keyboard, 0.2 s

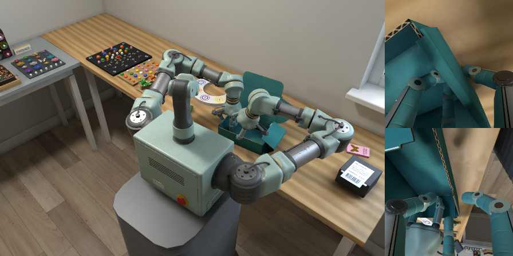R 182 925 1032, -20 90 38, -96 -10 -27, 47, tips 0 -31 147, 28 16 146, -28 15 147. L 155 1006 1147, 0 100 1, -82 -1 57, 17, tips 0 32 145, 6 -5 146, -8 -6 147. Base. Camera 1032, -2 66 75, 100 3 0

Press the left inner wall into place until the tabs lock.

R> d35 f2 w25 k11 e1 l5 x6 thumb 0 1 0 index -1 -1 0 middle 2 -1 0 L> x15
